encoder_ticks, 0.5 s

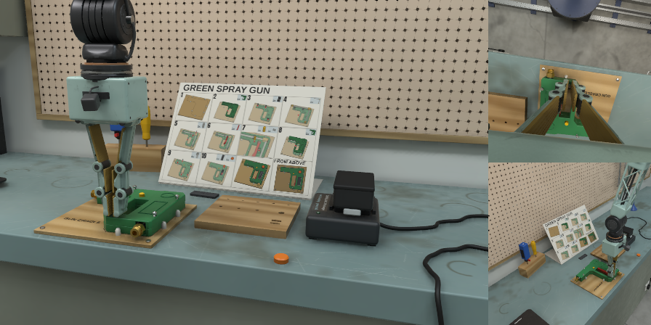R joints -5 41 124 1 15 4, 656 55 66, 0 0 -100, -1 100 0, 8. Torso joints 164. Camera -65 -395 349, 94 25 -24, 26 -97 1
1992,2516,3455,2056,2221,2092,8,164

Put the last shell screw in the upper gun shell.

1992,2510,3455,2056,2226,2093,23,164
